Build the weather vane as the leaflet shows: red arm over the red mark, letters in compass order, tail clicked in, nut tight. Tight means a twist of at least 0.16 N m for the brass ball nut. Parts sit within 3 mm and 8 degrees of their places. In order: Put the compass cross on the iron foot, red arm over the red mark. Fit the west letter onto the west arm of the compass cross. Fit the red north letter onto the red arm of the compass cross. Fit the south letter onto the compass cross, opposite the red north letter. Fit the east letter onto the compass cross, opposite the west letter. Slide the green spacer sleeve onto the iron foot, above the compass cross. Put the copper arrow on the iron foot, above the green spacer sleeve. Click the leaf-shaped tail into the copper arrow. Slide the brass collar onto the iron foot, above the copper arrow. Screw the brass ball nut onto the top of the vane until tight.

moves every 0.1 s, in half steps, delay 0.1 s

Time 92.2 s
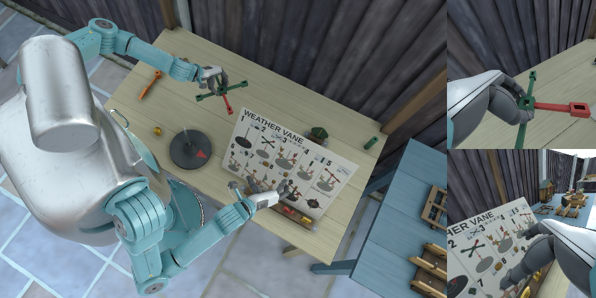C569 R535764323510564576599500487096t515488623i521606624m504606625e447754250 L498784422533591476443499418031t515478624i521432625m504434625e398726437

R495500507 L513456477500488500500
R497500503 L506478489
hold
hold
hold
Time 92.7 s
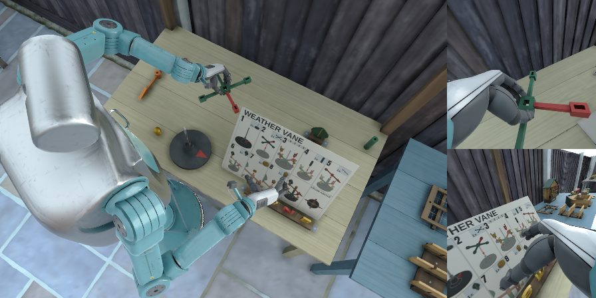C569 R534764324507565576600500491096t515488623i521606624m504606625e448754249 L500776418535591479449499414031t515478624i521432625m504434625e403725436

B499499501
B494495508
L500500500 B484487521
B474478535
L498496492500500500500 B465470547
L499496494 B459464556
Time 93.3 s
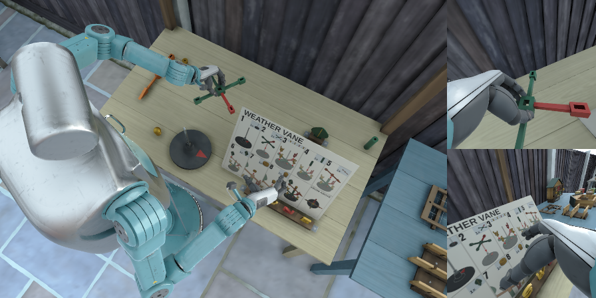C569 R532764324503565576600500497096t515488623i521606624m504606625e451754243 L493777416536591480454499411031t515478624i521432625m504434625e395725427

B456461561
B456460561
B458463558
B463468551
B471475540
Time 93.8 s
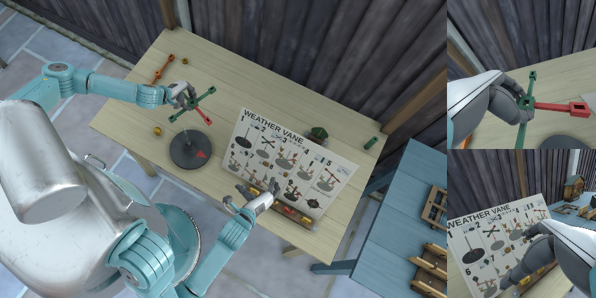C569 R525764319486564575598500519096t515488623i521606624m504606625e464754223 L466776400540591489475499403031t515478624i521432625m504434625e369725390

B481483527
B491492512
hold
hold
hold
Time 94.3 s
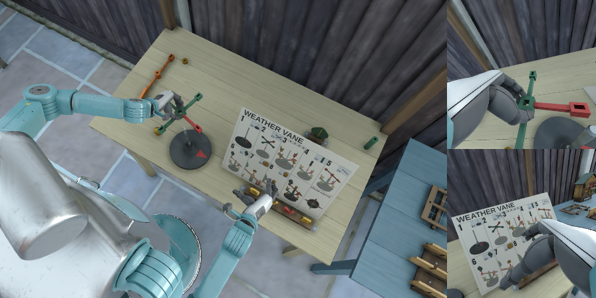C569 R523764317479564574596500527096t515488623i521606624m504606625e471754216 L458776393540591492484499401031t515478624i521432625m504434625e361725374

hold
hold
hold
hold
R497500503500496500500 L506482490500496500500
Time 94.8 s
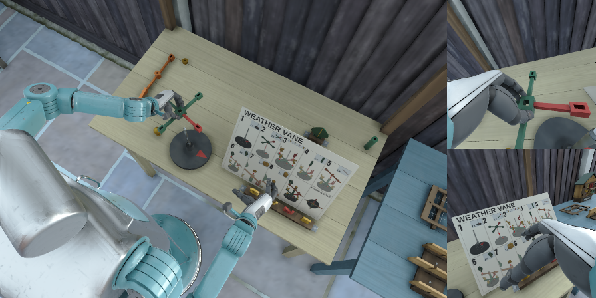C569 R523764317479564574596500527096t515488623i521606624m504606625e470754217 L458776393540591492484499401031t515478624i521432625m504434625e361725375

R493500504500492500500 L514464479500490500500
R491502506500490500500 L519446465500486500500
R488504509500486500500 L521436457500482500500
R484502512500482500500 L522430448502480500500e553490499
R483502514500482500500 L518432441502480500500e558490496
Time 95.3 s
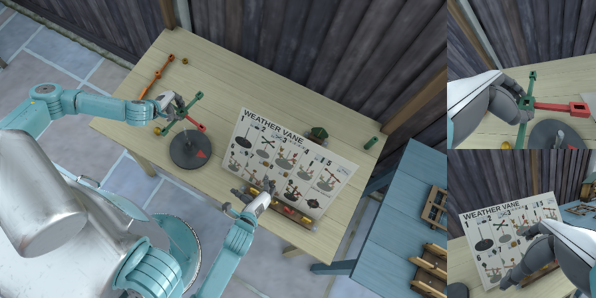C569 R521765319474565572594500534096t515488623i521606624m504606625e474753215 L461766387541591496493499400031t515478624i521432625m504434625e367725375

R485502514500484500500 L515436435500480500500e561494491
R486502511500484500500 L510446434500480500500e562496485
R490500508500486500500 L506472443
R491500506500490500500 L503494458500494502500
L501504477
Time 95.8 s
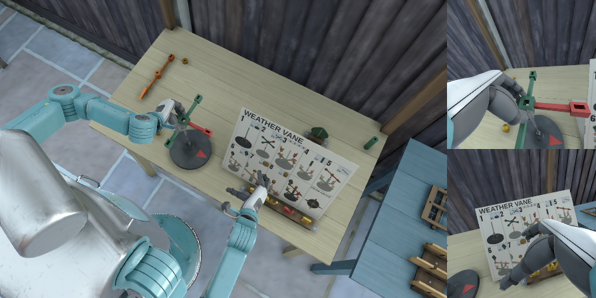C569 R517765322464565567588500548096t515488623i521606624m504606625e481750213 L465752371542591504509500400031t515478624i521432625m504434625e381723372

L500502492500500500500
hold
hold
hold
L498510500499502506500
L497520503500502510500
